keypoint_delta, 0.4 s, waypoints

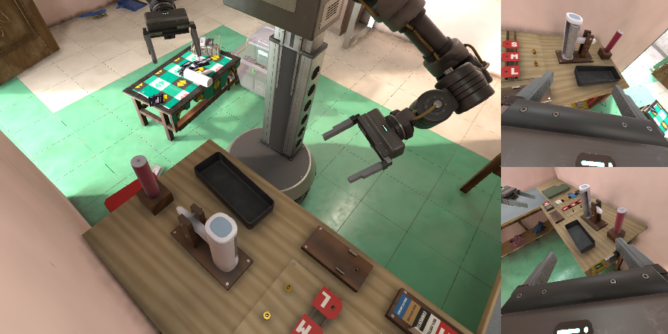R -191 454 708, 31 45 -84, -93 -4 -37, 110. L 217 511 408, -86 44 -27, -35 -11 93, 110. Base. Camera 736, 2 81 59, 100 -2 0

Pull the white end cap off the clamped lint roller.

R500500500 L500500500 B504500520
